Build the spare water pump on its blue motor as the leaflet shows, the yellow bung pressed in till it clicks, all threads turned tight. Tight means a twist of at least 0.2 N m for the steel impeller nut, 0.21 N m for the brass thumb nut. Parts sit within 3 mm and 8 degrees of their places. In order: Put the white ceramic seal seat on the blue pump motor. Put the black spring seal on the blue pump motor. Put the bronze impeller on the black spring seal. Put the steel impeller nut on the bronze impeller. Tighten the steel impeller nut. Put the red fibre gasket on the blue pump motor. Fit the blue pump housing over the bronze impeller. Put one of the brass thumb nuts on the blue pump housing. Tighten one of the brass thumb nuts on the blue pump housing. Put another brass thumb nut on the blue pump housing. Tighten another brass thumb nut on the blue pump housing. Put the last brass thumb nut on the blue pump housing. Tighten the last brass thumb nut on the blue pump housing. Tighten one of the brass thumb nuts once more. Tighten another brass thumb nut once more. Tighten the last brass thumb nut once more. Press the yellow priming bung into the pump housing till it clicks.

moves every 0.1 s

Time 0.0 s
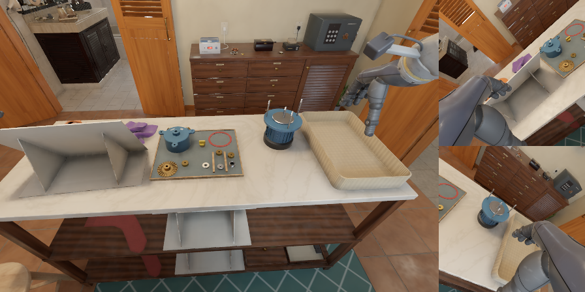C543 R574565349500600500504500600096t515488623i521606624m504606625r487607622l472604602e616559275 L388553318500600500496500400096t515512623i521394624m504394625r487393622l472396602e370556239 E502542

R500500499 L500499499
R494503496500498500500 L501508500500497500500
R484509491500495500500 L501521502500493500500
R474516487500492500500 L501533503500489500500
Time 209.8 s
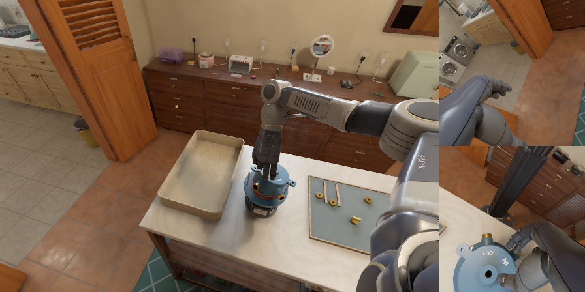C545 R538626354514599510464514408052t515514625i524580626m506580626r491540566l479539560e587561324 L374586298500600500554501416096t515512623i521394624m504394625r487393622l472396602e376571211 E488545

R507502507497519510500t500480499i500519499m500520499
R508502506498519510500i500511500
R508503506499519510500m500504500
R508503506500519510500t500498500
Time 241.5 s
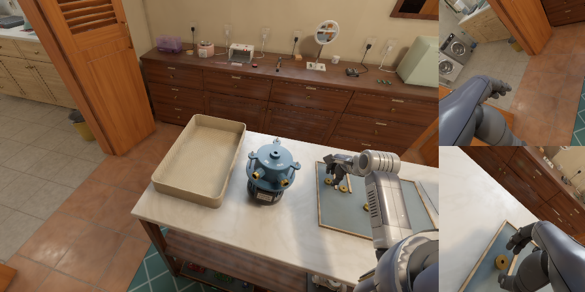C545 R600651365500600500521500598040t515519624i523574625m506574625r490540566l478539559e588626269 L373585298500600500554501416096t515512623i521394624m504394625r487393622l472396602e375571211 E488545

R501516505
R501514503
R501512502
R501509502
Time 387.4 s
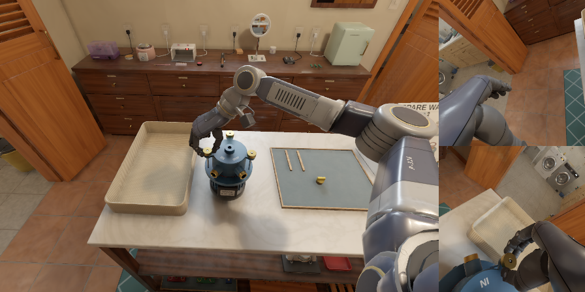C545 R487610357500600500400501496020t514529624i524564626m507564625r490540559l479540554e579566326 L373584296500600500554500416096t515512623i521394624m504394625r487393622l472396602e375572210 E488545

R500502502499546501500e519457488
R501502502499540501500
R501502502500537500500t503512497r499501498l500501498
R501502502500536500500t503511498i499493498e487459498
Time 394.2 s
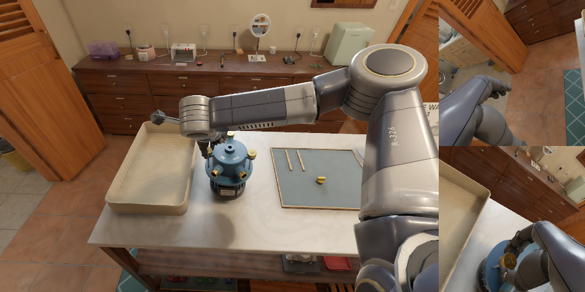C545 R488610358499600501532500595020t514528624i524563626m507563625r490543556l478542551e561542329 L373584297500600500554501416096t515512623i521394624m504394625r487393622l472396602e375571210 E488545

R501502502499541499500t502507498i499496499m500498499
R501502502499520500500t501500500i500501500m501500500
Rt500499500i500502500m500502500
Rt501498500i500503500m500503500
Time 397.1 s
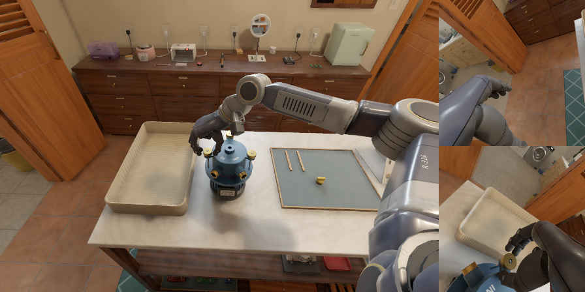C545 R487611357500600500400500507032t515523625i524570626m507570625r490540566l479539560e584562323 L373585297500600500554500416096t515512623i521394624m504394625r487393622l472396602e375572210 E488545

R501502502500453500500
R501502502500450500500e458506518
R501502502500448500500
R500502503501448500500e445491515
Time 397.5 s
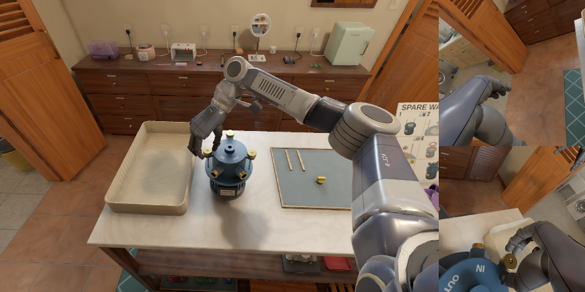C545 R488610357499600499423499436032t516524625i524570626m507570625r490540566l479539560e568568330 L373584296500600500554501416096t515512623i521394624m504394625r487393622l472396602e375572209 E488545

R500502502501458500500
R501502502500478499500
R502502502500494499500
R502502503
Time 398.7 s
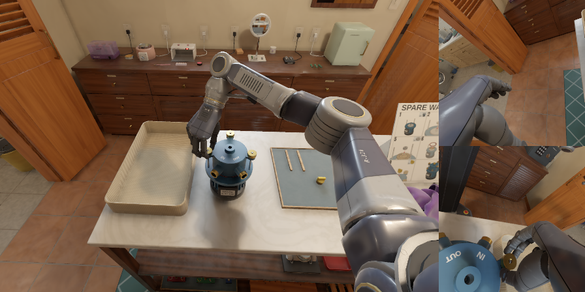C545 R488610357500600500445500417021t515527625i524563625m506564625r490540565l478539559e556566332 L373584296500600500554500416096t515512623i521394624m504394625r487393622l472396602e375572209 E488545

R500502502500510500500m500497499r500500497l501501497
R500502502500530500500i499495499r500500497l501501497e533500494
R501502501500546500500r500500497
R501502501500551500500t501512497i499494498m500496498r500500497l500500498e550494485
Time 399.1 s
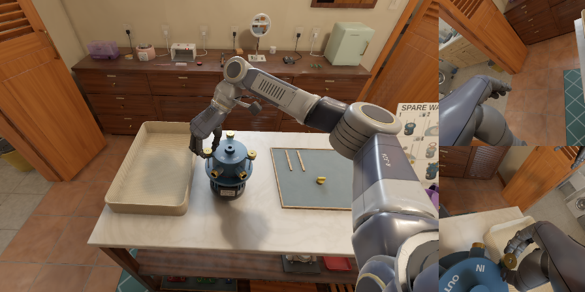C545 R488610357501600500411501453021t514528624i524563626m506564625r490540561l479540555e569568330 L373584296500600500554500416096t515512623i521394624m504394625r487393622l472396602e375572209 E488545

R500502502500551501500t502513497i499493498m500495498r500500497l500500498
R500502502500551501500t502514496m500494498l500500498e534476485
R500501502500548501500t503514496r500501497l500501498e522457487
R500502502500541501500l500501498
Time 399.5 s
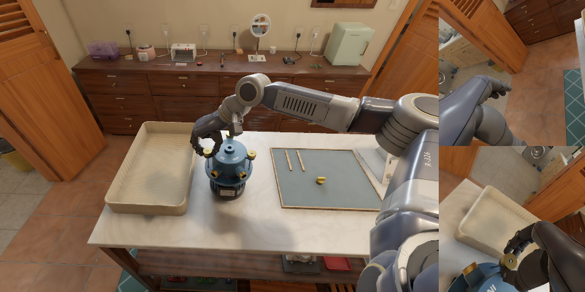C545 R487610357501600500403501525020t514528624i524563625m506564625r490541557l479541552e584559323 L373584296500600500554500416096t515512623i521394624m504394625r487393622l472396602e375572210 E488545

R500502502499536501500e498451493
R501502502499535501500r499501499l500501499e490453495
R501502502500534500500e486470500
R501502502500534500500e484492506
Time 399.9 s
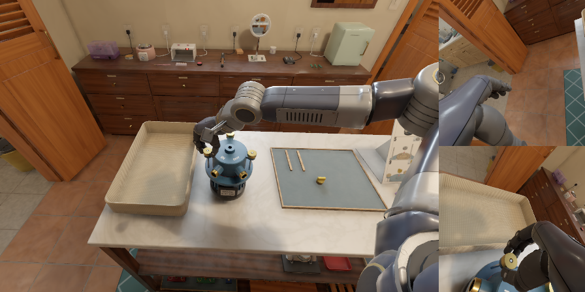C545 R488610357500600500428500569020t514529624i524563625m506564625r490542556l478542551e584545321 L373585297500600500554500416096t515512623i521394624m504394625r487393622l472396602e375572210 E488545

R501502502500536500500r500502499e482505511
R501502502499542500500e470503515
R501502502499548500500
R500502502500551500500e446488516
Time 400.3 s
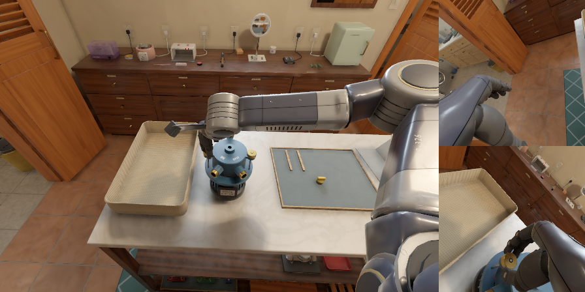C545 R487610357499600499485500599020t514529624i524563625m506564625r490543556l478542551e574546326 L373584297500600500554501416096t515512623i521394624m504394625r487393622l472396602e375571210 E488545

R501502502500553499500
R501502502499553499500e438494511
R501502502499548499500t503510498i499495499m500496499e444494506
R501502501500529499500t501503500i500499500m500499500
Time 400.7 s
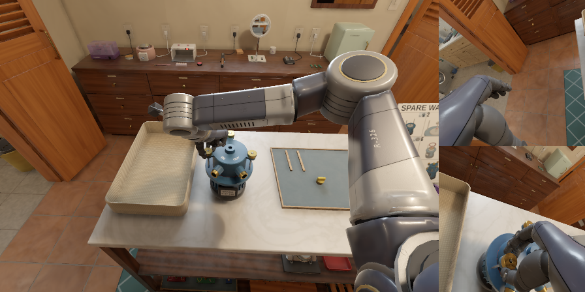C545 R488610357499600501553500585021t514528624i524563626m506564625r490543556l478542551e554545331 L373585297500600500554500416096t515512623i521394624m504394625r487393622l472396602e375572210 E488545

Rt500499500i500501500m500501500
Rt500498500i500502500m500502500
Rt500497500i500504500m500503500
Rt500496500i500505500m500504500
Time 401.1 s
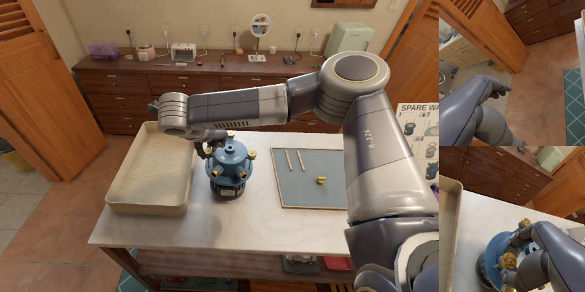C545 R488610357500600501556500583027t514525625i524566626m506567625r490543556l478542551e551545331 L373584297500600500554501416096t515512623i521394624m504394625r487393622l472396602e375572210 E488545

Rm500504500
Rt500499500m500504500
Rm500503500
hold
R501501502499495500500
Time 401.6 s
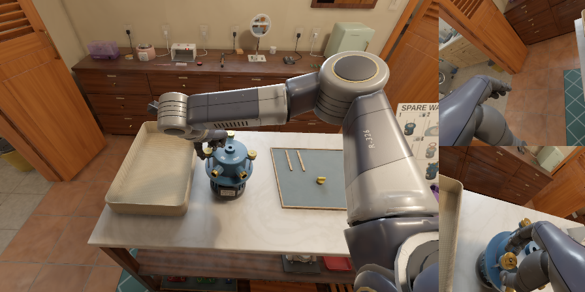C545 R488611357500600500556500583032t514523625i524569626m506571625r490543556l478542551e551545331 L373585297500600500554500416096t515512623i521394624m504394625r487393622l472396602e375572210 E488545

R501502502499476500500e513490496
R501502502500458501500i500501500m500499501r500499502l500499501
R502502502500450501500r500498504l501498503e541494491
R502502501500448500500
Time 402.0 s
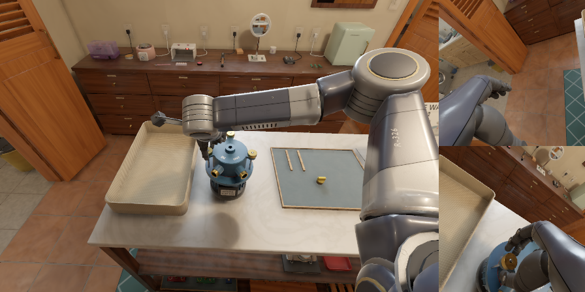C545 R488610357500600499506501600032t514523625i524570626m506570625r490542558l478541552e566543328 L373584297500600500554500416096t515512623i521394624m504394625r487393622l472396602e375571210 E488545

R501502501500449500500e540503488
R500502502500451501500t501500500r500499504l500500502e533501487
R500502502500456501500r500499505e524501489
R501501502500461501500
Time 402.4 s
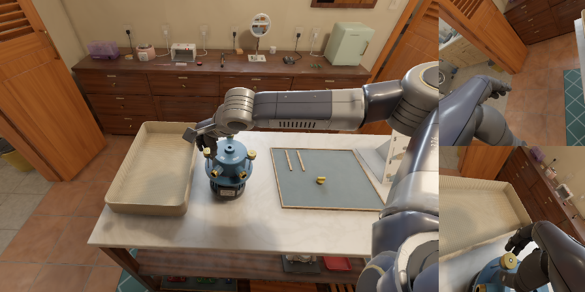C545 R487611357501600500438500578032t515523625i524570626m506570626r490540562l478540555e582546322 L373584297500600500554500416096t515512623i521394624m504394625r487393622l472396602e375572210 E488545

R501501502499464501500i499500500l500500502
R501501503499464501500r500500502
R501502502500463501500e498520504
R501502502500461500500l500500502
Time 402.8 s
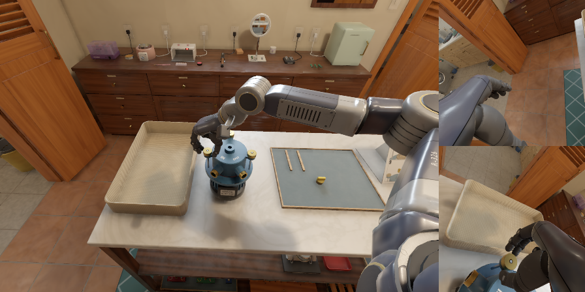C545 R487610357500600499406500534032t515524625i523570626m506570626r490540565l478540557e586558322 L373584297500600500554501416096t515512623i521394624m504394625r487393622l472396602e375571210 E488545

R501502503500457500500e481521512
R501502503500453500500
R501502502501451500500l501499501e462507517
R500502502501449500500
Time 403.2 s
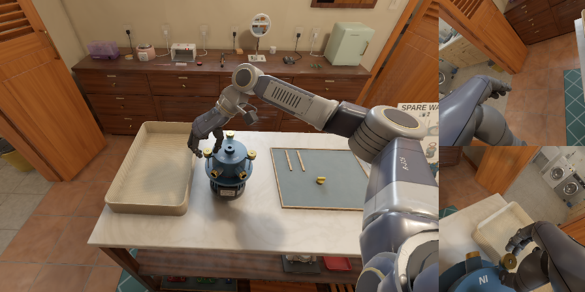C545 R488610357500600500406500467032t516524625i523570626m506570626r490540566l478540559e575568327 L373584296500600500554500416096t515512623i521394624m504394625r487393622l472396602e375572209 E488545

R501502503500448500500e447494515
R501502502500453500500
R500502502500472500500
R501502502501490499500
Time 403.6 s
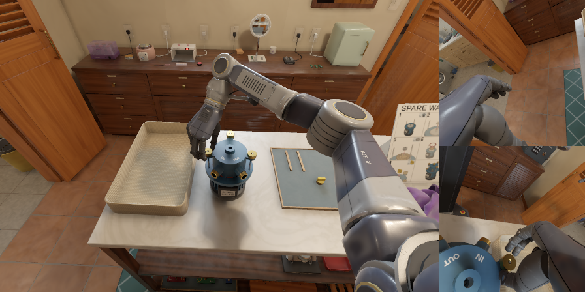C545 R488610357499600499443499418032t516524625i523570626m506570626r490540566l479539559e557567332 L373585296500600500554500416096t515512623i521394624m504394625r487393622l472396602e376572209 E488545

hold
Rt499505500i500494500m500494500
R501502503
Rt500505500i500493500m500494500
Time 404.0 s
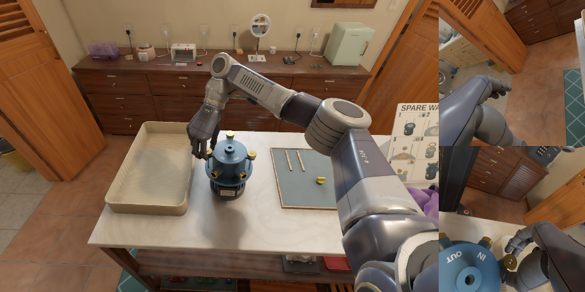C545 R488610357500600500445500417025t515526625i523566626m506566626r490540566l479539559e556567332 L373585296500600500554501416096t515512623i521394624m504394625r487393622l472396602e375572209 E488545

Rt500500499i500493500m500494500
Ri500493499m500498499
Rt500505499i500498499m500497498
Rt500512498i499498499m500497498r500500498l500500499
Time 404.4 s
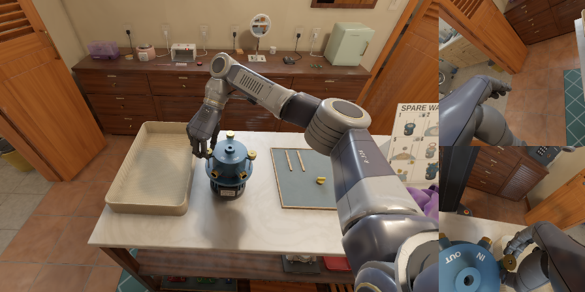C545 R488611357500600500445500417022t515525624i524561626m506563625r490540566l479539559e556567332 L373585296500600500554500416096t515512623i521394624m504394625r487393622l472396602e375572210 E488545

Rt501515497i499496498m500495498r500500497l501500497
R500502503499505500500t500511498m500496499r500500497
R500502502500524500500m499495498r500500497l501501497e524498497
R500502502500543500500r500500497
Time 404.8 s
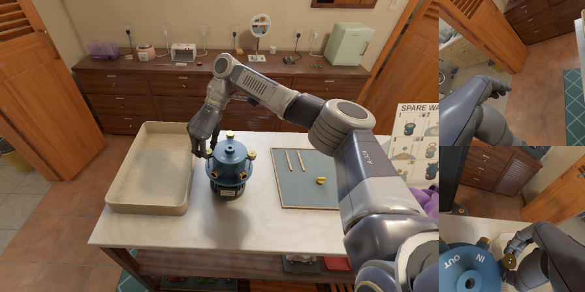C545 R488611357501600500432501426020t515528624i524562625m507563626r490540562l479539556e561567332 L373585296500600500554500416096t515512623i521394624m504394625r487393622l472396602e375572209 E488545

R501502502500551501500t501512497i499494498m499494497r500500497l500500498e550496487
R501502503500551501500t502513497m500493498r500500497l500500498
R501502503500551501500t502514496i499494498l500500498e537482485
R500502503500549501500i499493498m500492497r500501497l500501498e527464486
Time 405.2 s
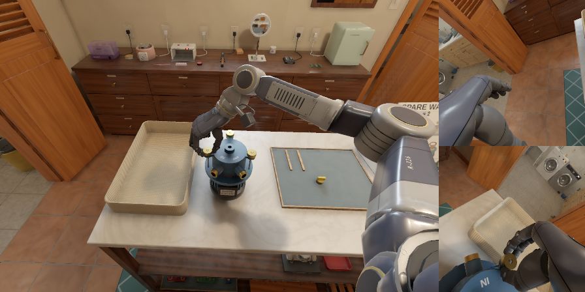C545 R487610357501600500400501494020t515528624i524562625m506564626r490540559l479540553e581565325 L373584297500600500554500416096t515512623i521394624m504394625r487393622l472396602e375571210 E488545

R501502502500543501500l500501498e515453489
R501502502500538501500
R501502502499535501500t502513497r499501499l500501499
R501502502499534501500e487466499
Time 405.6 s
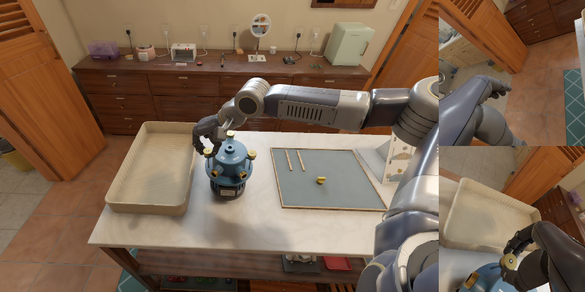C545 R488610357500600500414500551020t514528624i524562625m506564626r490541557l478541551e585549321 L373585297500600500554500416096t515512623i521394624m504394625r487393622l472396602e375572210 E488545

R501502502500535500500e484486505
R501502502500536500500r500502499e481505511
R501502502499542500500e473506515
R501502502499547500500
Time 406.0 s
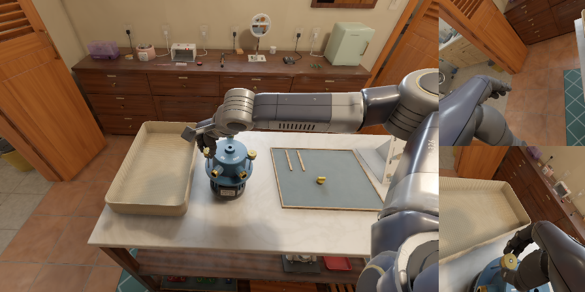C545 R487610357500600500455500589019t515529624i524562625m506564626r490543556l478542551e579549324 L373584297500600500554501416096t515512623i521394624m504394625r487393622l472396602e375571210 E488545

R501502502500551500500e448489517
R501502502500552499500
R501502501500552499500e438490511
R501502501499550499500t502511497i499495498m500494498e441491506
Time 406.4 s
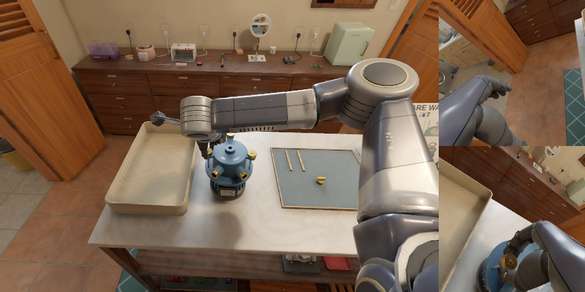C545 R487610357499600500529500596020t514528624i524561625m507565626r490543556l478542551e560547330 L373585296500600500554500416096t515512623i521394624m504394625r487393622l472396602e375572210 E488545

R502503501499533499500t502504499i500499499m499497499
R502503500499513500500t501499500i500501500m499500500
Rt501498500i500502500m500501500
Rt500497500i500503500m500503500
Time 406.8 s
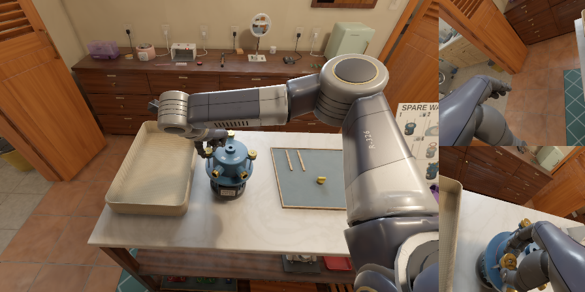C545 R488610357499600500556500583023t515527625i525563625m506565625r490543556l478542551e552546331 L373584296500600500554500416096t515512623i521394624m504394625r487393622l472396602e375571210 E488545

Rt500496500i500504500m500504500
Rt500496500i499507500m500506500r500499502l500500502
Rt500499500i499505500m500506500r500498506l500499504
Rm500505501r500499504l501497504
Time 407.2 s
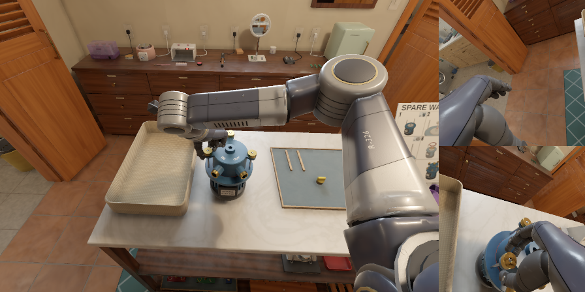C545 R488610357500600500556500583032t515523624i524570625m506569625r490542558l478541553e552546331 L373584297500600500554501416096t515512623i521394624m504394625r487393622l472396602e375571210 E488545

Rr500497504l501498505
R501502502m500503501r500498504l500500503
Rl500501503
Rr500500502l500500502
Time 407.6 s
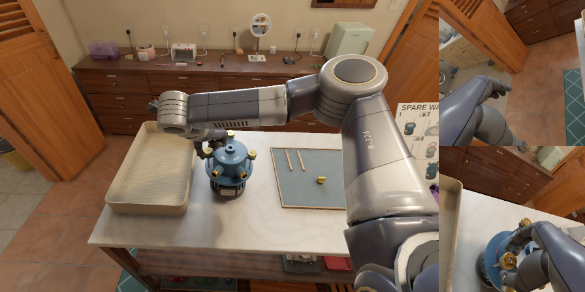C545 R488610357500600500556500583033t515524624i524570625m506571625r490539564l478540558e551546331 L373584297500600500554500416096t515512623i521394624m504394625r487393622l472396602e375571210 E488545

Rm500502501r500501502
Rm500501501
R501502502500497500500
R501502502500480500500
R501503502500460500500m500501501e528491495
